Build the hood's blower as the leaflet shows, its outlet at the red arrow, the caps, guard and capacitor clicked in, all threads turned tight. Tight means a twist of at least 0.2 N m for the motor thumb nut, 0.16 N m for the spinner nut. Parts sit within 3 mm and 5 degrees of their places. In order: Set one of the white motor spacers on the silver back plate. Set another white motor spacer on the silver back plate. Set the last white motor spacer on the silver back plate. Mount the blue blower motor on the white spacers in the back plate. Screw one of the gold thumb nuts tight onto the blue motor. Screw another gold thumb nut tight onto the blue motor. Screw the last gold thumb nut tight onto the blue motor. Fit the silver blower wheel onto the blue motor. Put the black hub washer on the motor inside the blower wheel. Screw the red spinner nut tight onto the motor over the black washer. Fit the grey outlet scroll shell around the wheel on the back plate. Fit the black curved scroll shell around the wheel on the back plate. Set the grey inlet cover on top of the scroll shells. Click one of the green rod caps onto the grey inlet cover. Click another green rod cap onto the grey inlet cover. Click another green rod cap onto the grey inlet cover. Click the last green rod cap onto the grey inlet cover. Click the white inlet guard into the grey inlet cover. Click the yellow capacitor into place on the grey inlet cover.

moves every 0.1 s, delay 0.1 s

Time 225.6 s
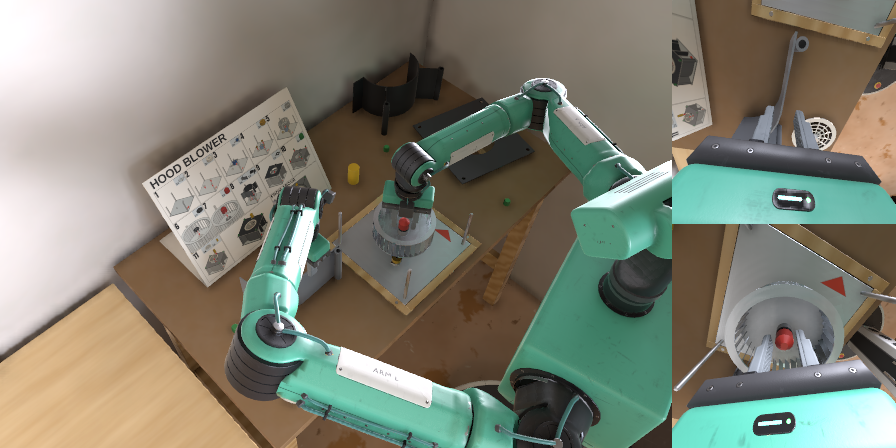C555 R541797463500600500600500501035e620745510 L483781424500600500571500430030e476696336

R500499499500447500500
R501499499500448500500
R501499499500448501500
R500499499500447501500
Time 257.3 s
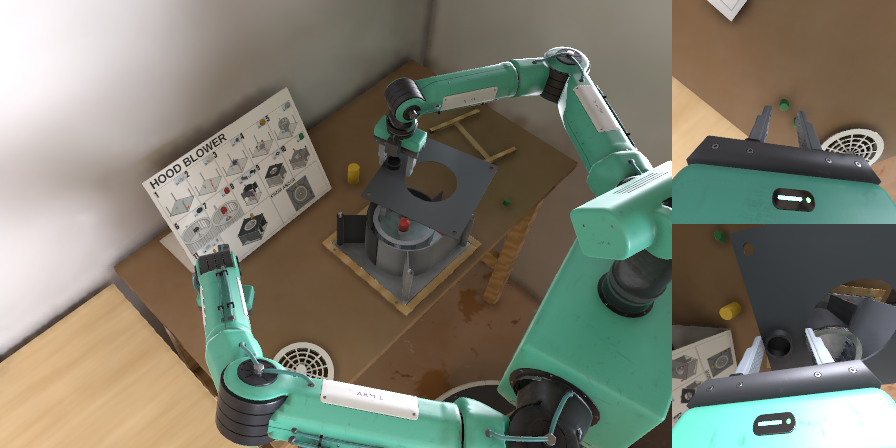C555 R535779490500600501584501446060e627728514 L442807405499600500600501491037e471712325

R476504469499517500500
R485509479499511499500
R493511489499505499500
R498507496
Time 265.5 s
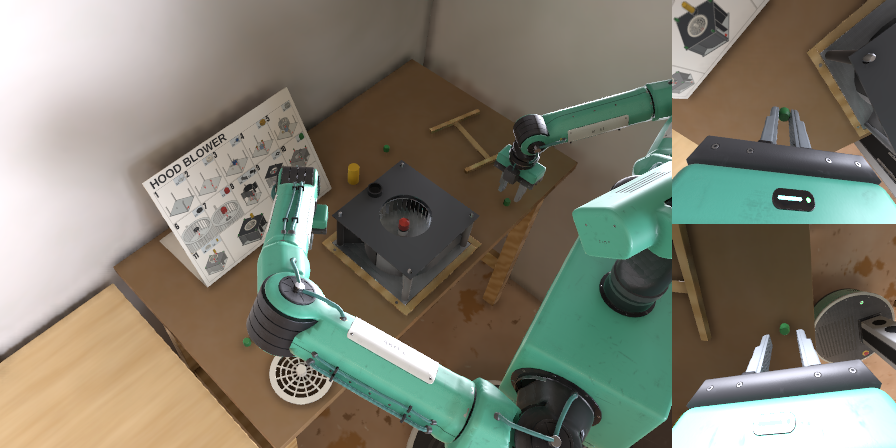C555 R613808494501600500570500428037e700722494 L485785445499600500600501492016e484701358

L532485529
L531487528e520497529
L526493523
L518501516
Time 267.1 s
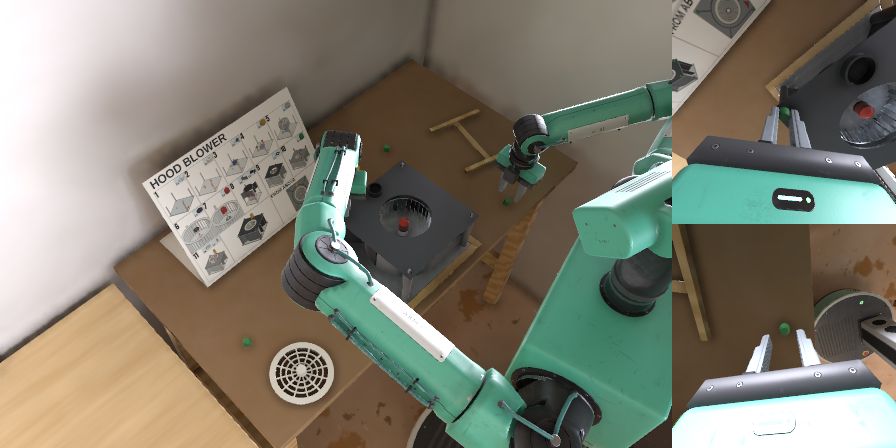C555 R613808494501600500570500428037e700722494 L502784462499600500600501493016e494703373

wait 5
L501501498
L501504498
L501506498
L501508497
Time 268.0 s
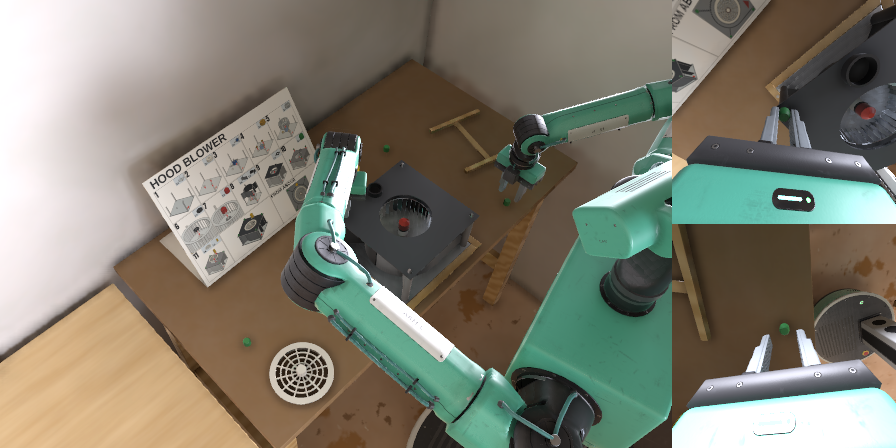C555 R613808494501600500570500428037e700722494 L502785462499600500600501493016e493704373

hold
L501507497
L501504497
L501501497
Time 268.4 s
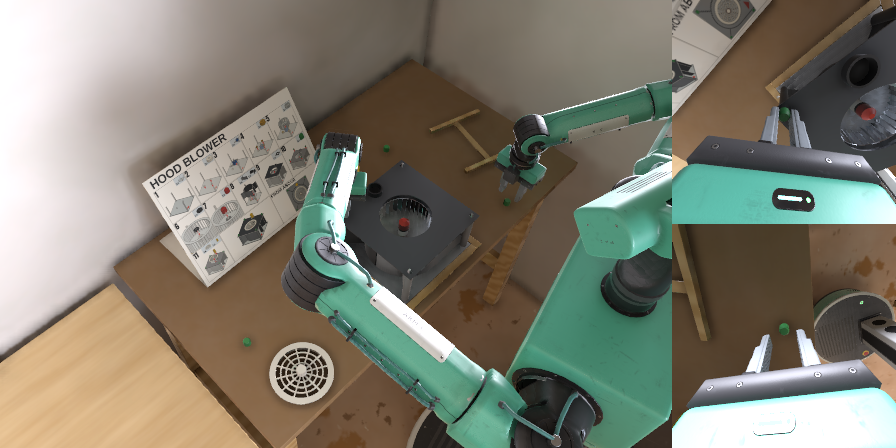C555 R613808494501600500570500428037e699722494 L502785462499600501600501493016e493704373

L501498497e502498501
L501496497e503496502
L501495497e502498502
hold
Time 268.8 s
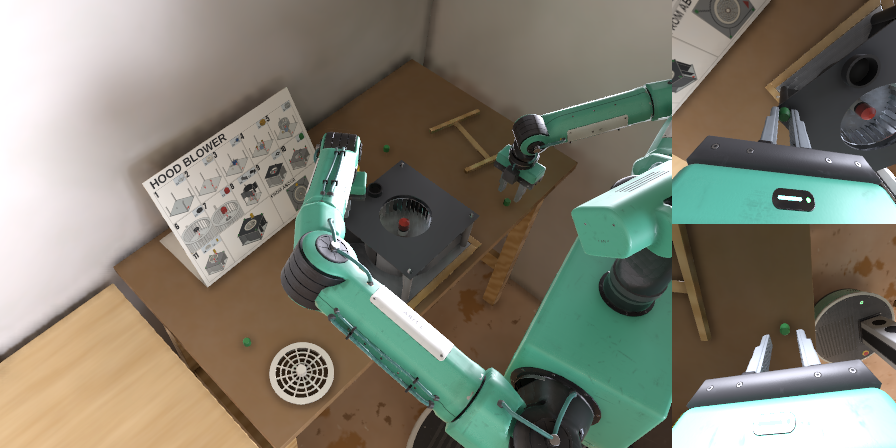C555 R613808494501600500570500428037e700723494 L502785462499600500600501493016e494703373

hold
hold
L501495498500500500510
hold
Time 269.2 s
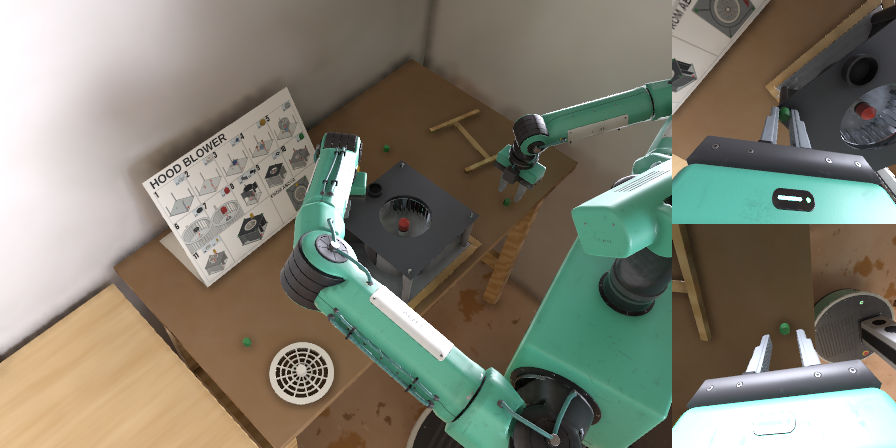C555 R613808494501600500570500428037e700722494 L502785462499600500600501493018e494703373

L500497498
hold
hold
hold
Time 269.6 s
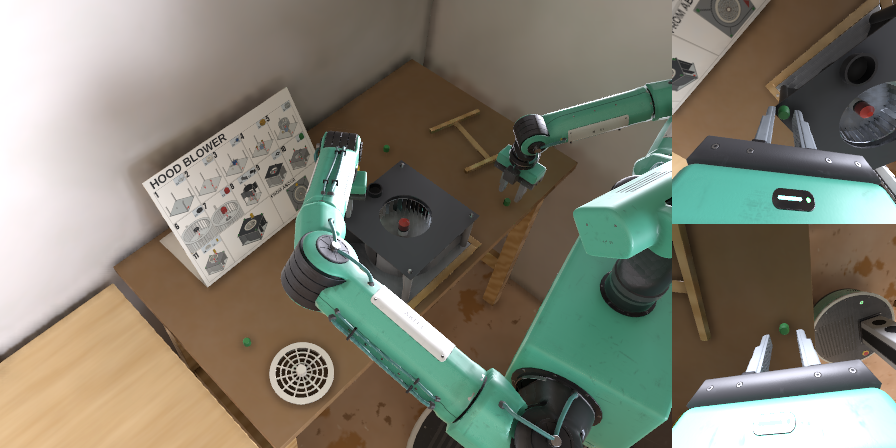C555 R613808494501600500570500428037e700722494 L502784462499600500600501493026e494702373

hold
R501508498 L501488498
R500517498 L499479497
R500519498 L491482488
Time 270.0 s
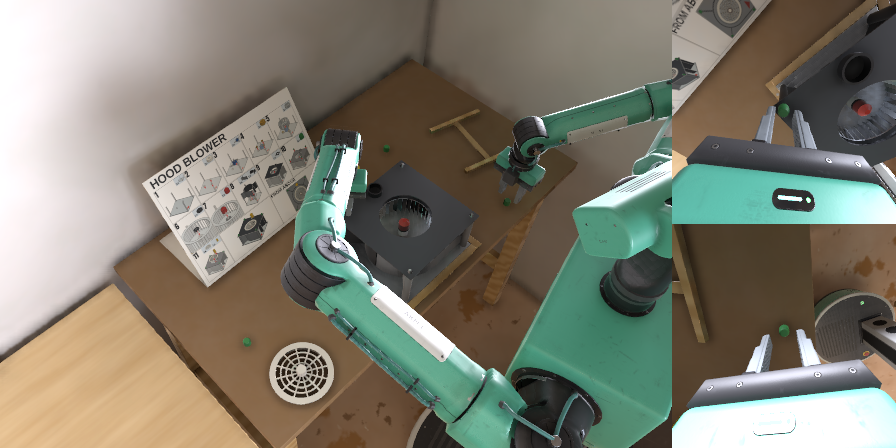C555 R613812494501600500570500428037e698723495 L502780462499600500600501493026e493700372

R500516498500500500463 L482493476e488492480
R500509498 L474504465
L470512459
L469517458e479506466
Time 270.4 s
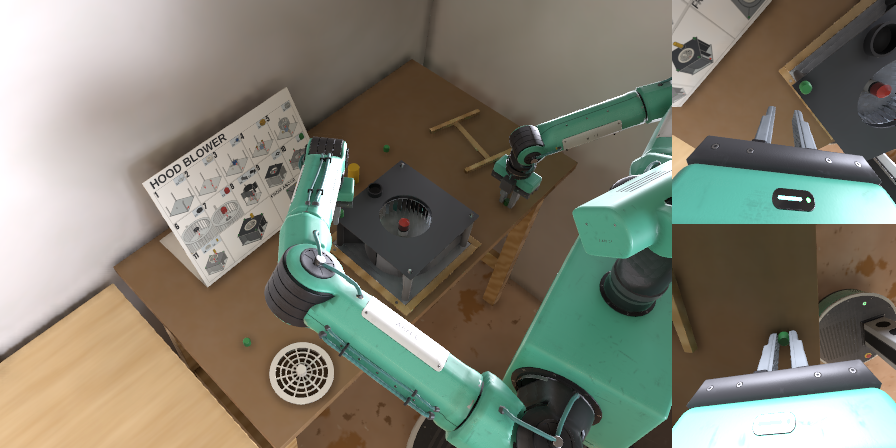C555 R613817494501600500570500428016e697724496 L491781448499600500600501493026e485699359

R500499499 L469519458e482505467
L469519459e484506467
L469519458500500500504
L469519458
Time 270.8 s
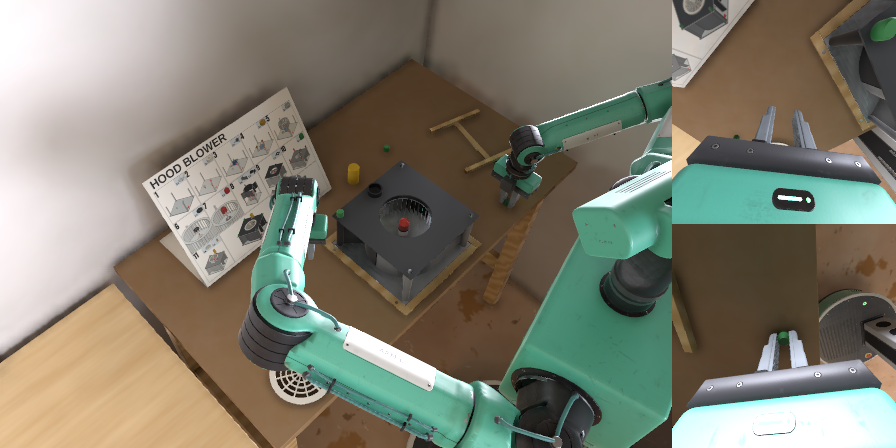C555 R613817494501600500570500428016e697724496 L477789431499600500600501493027e477701344

L469519458500499500506e488510468
L469519458e490510469
L469519458500500500504e492509470
L468519458
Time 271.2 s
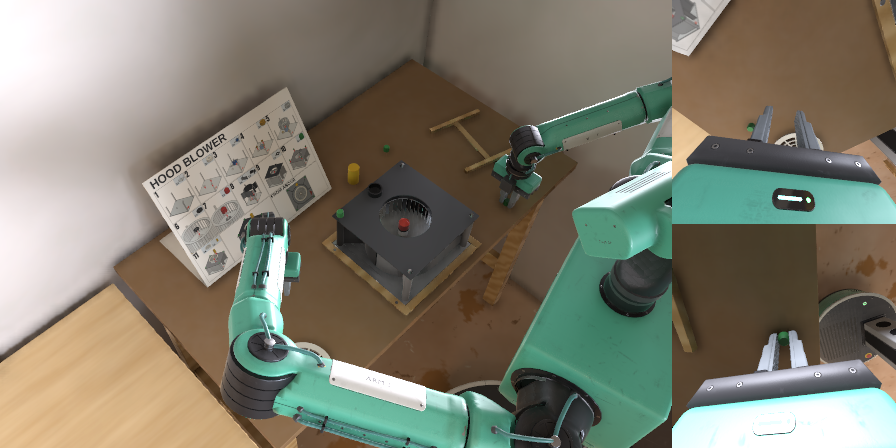C555 R613817494501600500570500428016e697724496 L463798413500600500600500493037e473705328

L469518459
L472517462
L476515467e497509480
L485509480e499503491
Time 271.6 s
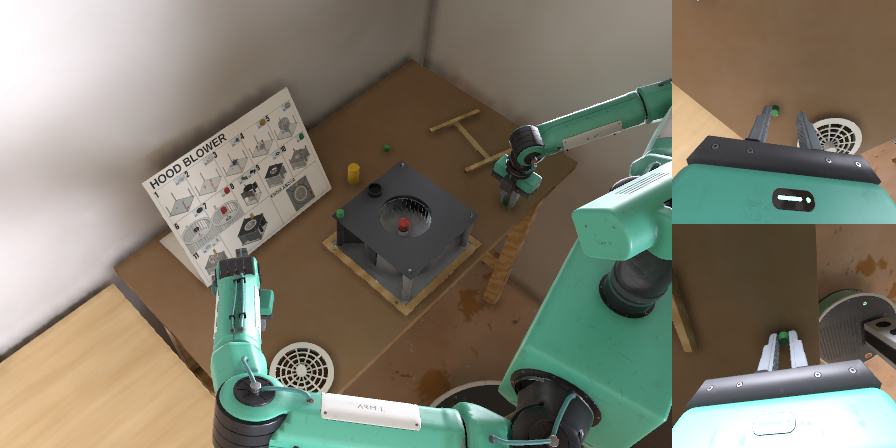C555 R613817494501600500570500428016e697724496 L450806397500600501600500493037e470710316

Le500501498
hold
hold
hold
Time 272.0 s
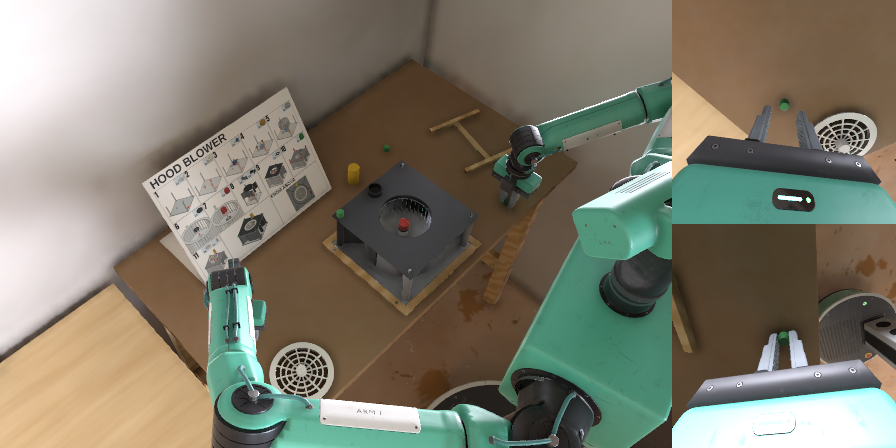C555 R613817494501600500570500428016e697724496 L449807396500600500600500493037e470710315

hold
hold
L500499500
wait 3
R500486499
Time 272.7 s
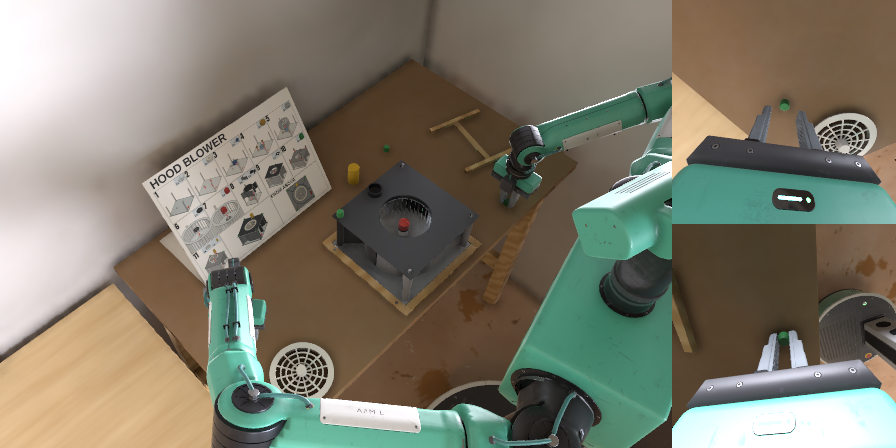C555 R613817494501600500570500428016e697724496 L449807396500600500600500493037e470710315

R498472497
R493461491
R486455484
R479458477
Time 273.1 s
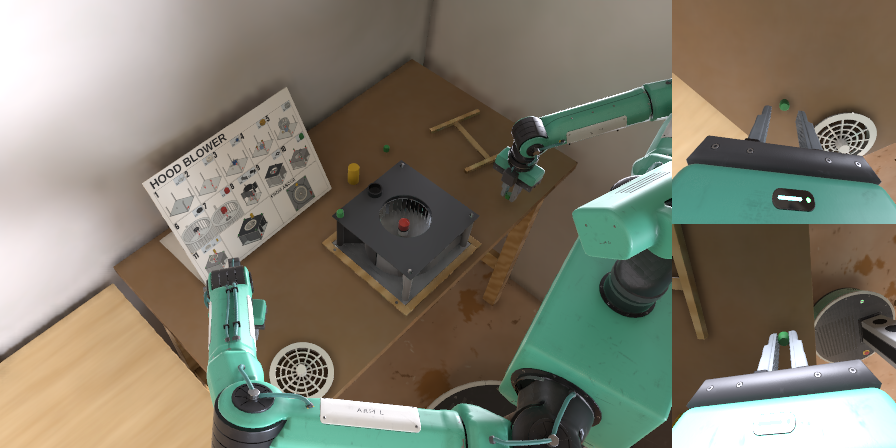C555 R611807492500600500570500428016e699722495 L449807396500600500600500493037e470710315

R473464471
R468469468
R467473466
R467476465
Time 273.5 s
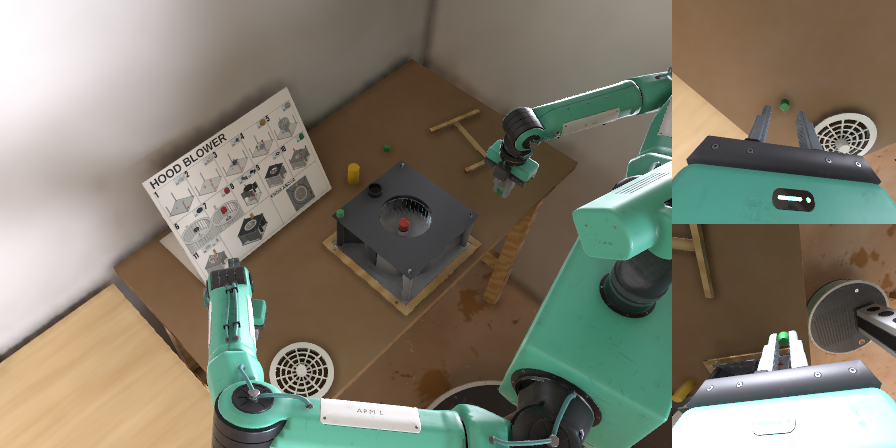C555 R597789479501600501570500428016e684726504 L449807396500600500600500493037e470710315

R468477466e446502523 L501499499
R469482468e445499519
R472488471e446501514
R481499479e464503509
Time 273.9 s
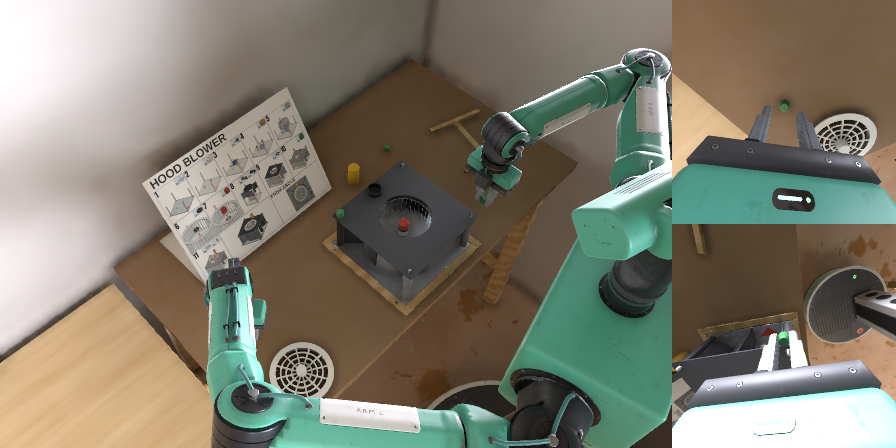C555 R583780466501600501570500428016e660726512 L449807396500600500600500493037e470710315

R491507489
R498506495
hold
hold
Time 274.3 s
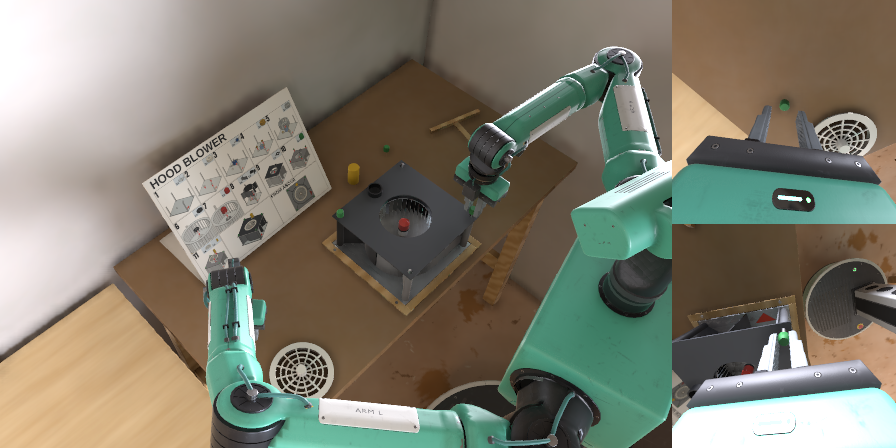C555 R579782461501600500570500428016e655727513 L449807396500600500600500493037e470710315

hold
R500503500
R500507500
R501507499
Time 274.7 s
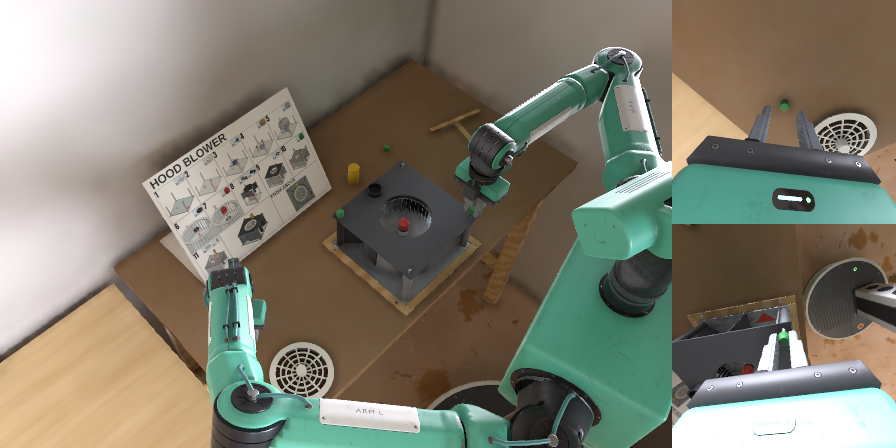C555 R579783462501600500570500428016e655728513 L449807396500600500600500493037e470710315

R501506499
hold
hold
hold
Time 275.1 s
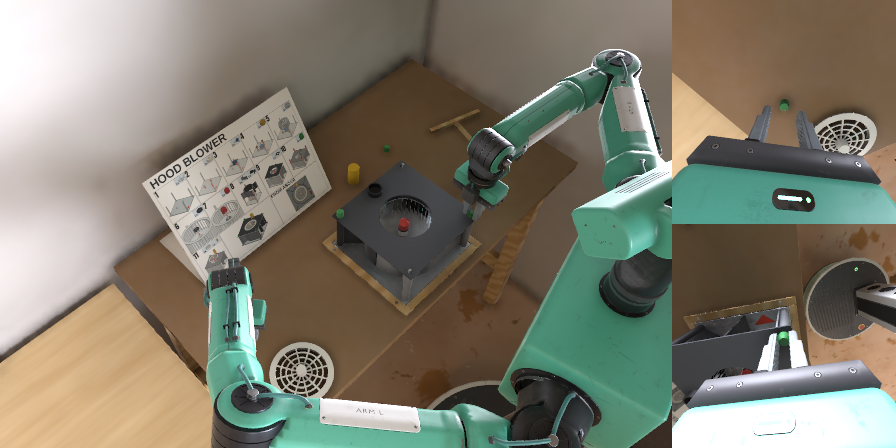C555 R579786462501600500570500428016e655729513 L449807396500600500600500493037e470710315

R500502499
R500505499
R500506499
R500507499500500501500
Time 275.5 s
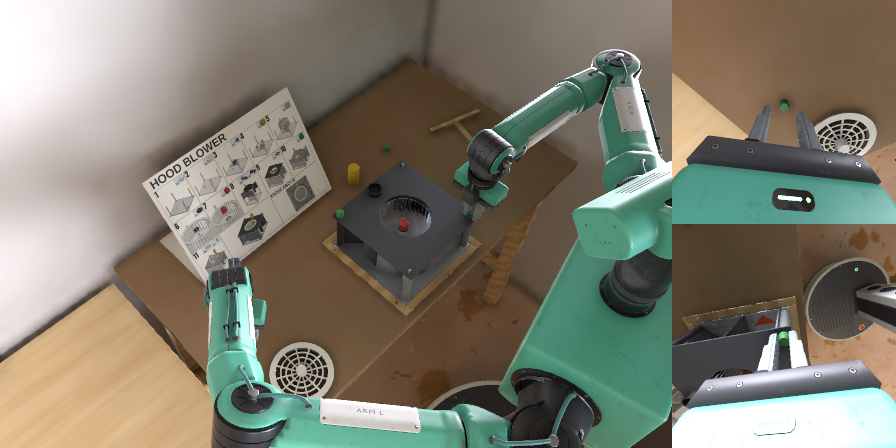C555 R579786461501600500570500428016e655729513 L449807396500600500600500493037e470710315

hold
hold
R500505499
R500502499
R500499499
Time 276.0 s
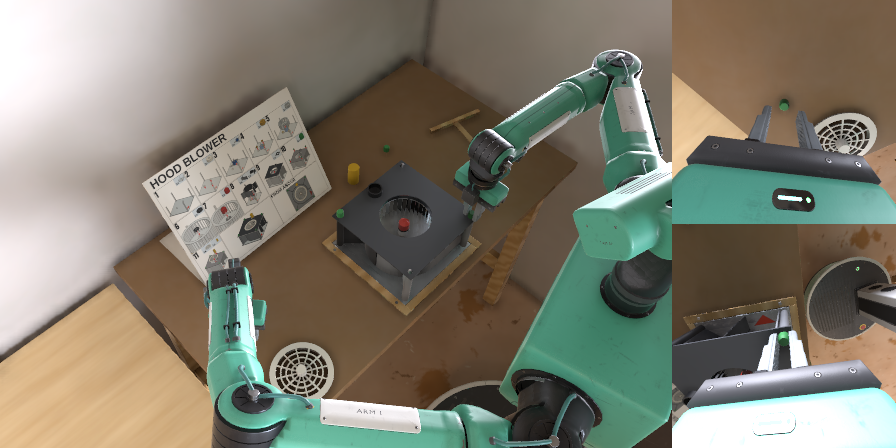C555 R579786461500600501570500428016e655729513 L449807396500600500600500493037e470710316

R500496499
hold
hold
R500496499500500500510
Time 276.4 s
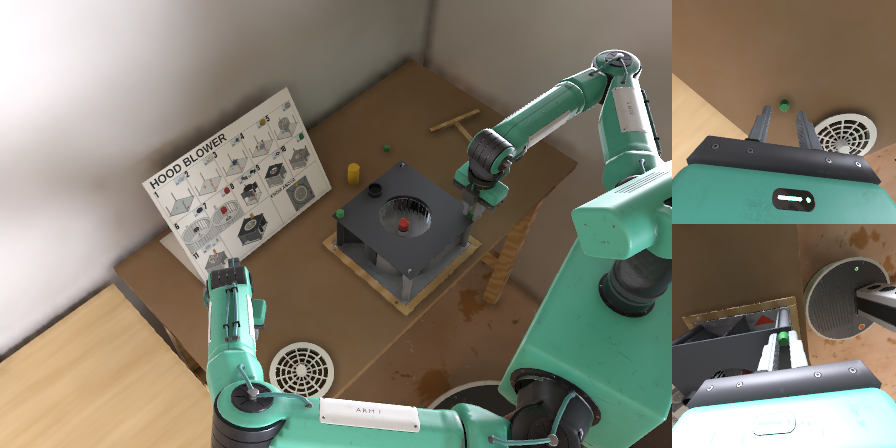C555 R579786461500600500570500428016e656729513 L449807396500600500600500493037e470710315

hold
hold
hold
hold
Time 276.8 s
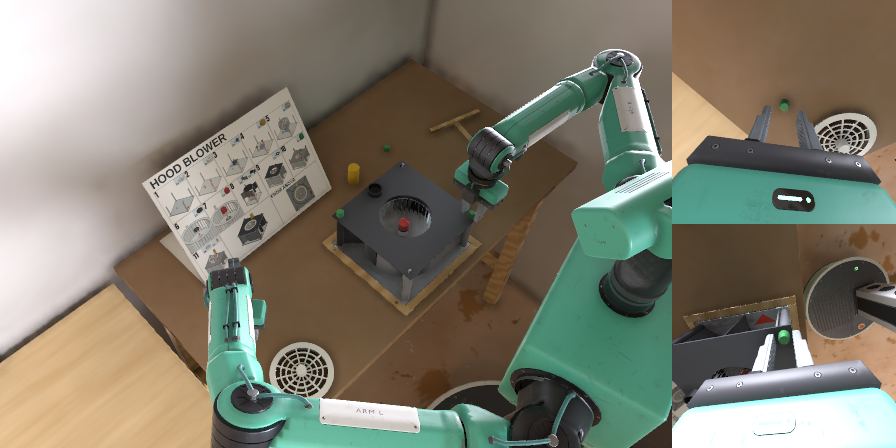C555 R579785461500600500570500428026e655729513 L449807396500600500600500493037e470710315

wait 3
R501499499
hold
hold
R501489499 L501509499e498515502
R501479501 L501518499e497525500
R496478507 L501520498500499500500
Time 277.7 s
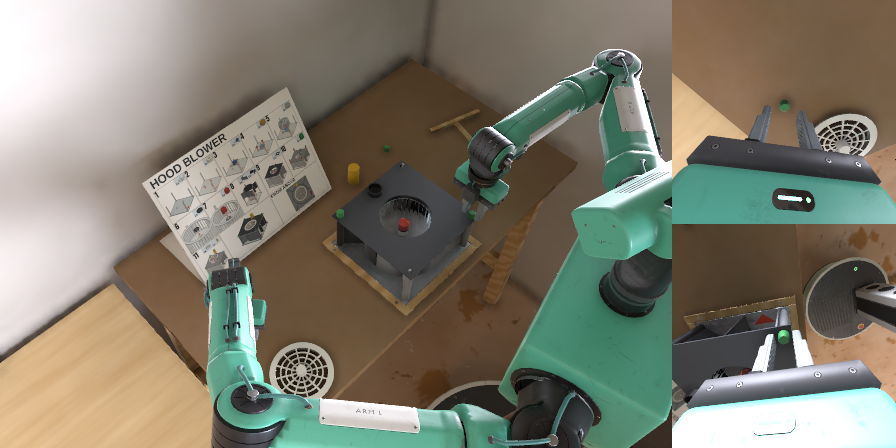C555 R579782462500600500570500428026e656727513 L449810396500600500600500493037e470715315

R491483515 L500516499500499501463
R485493529 L501510499
R479501540
R477507544
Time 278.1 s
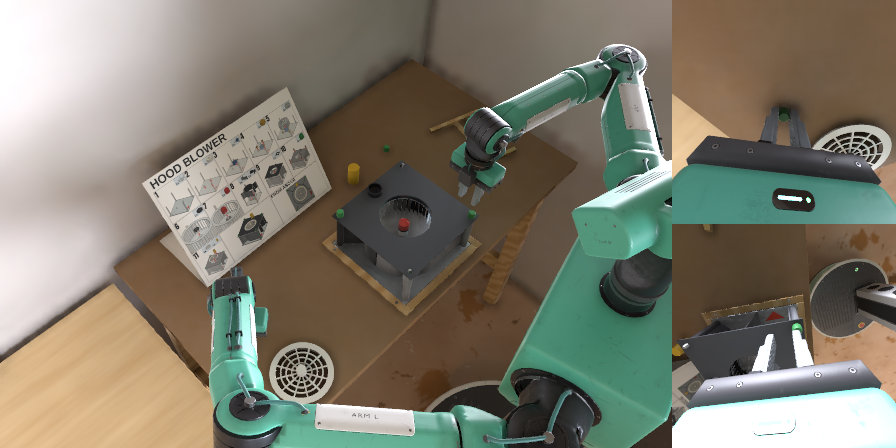C555 R575777469500600500570500428026e656726513 L449816396499600500600501494016e469718316

R476509543
R476510543
R476510543e487501502
R477510543
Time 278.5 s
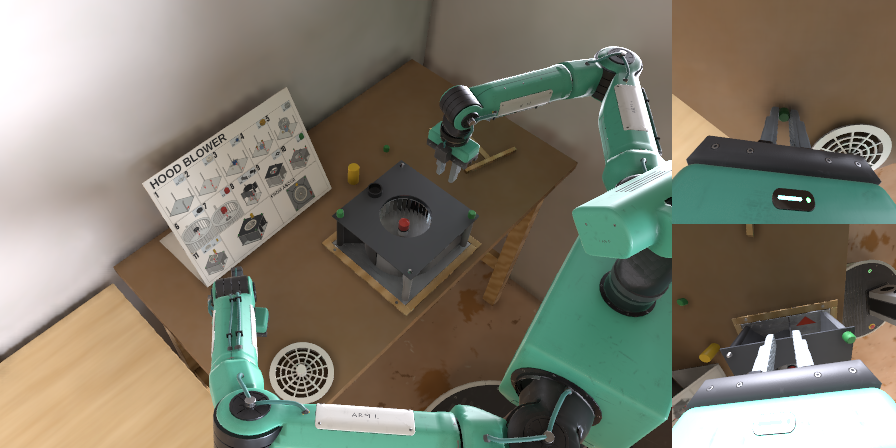C555 R565781489501600499570499428026e654727513 L449816396499600500600501494016e469718315

R476509543501500501503
R476510543
R476510544
R476510544501499500503
